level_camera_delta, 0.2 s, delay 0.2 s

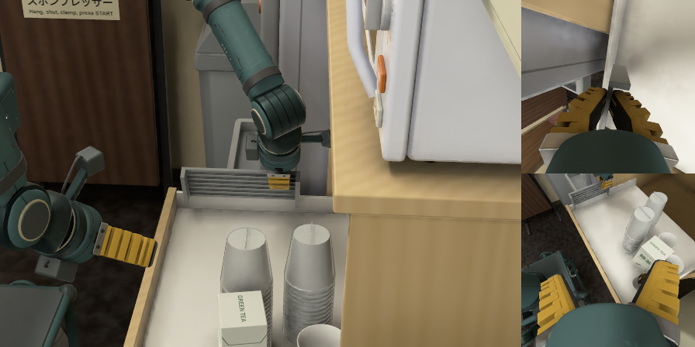R -185 611 839, 37 67 64, 90 -8 -44, 87. L 40 761 1252, 4 88 48, -6 48 -88, 3. Camera 871, 0 52 86, 100 -1 0

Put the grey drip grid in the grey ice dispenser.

L456460505514521495497
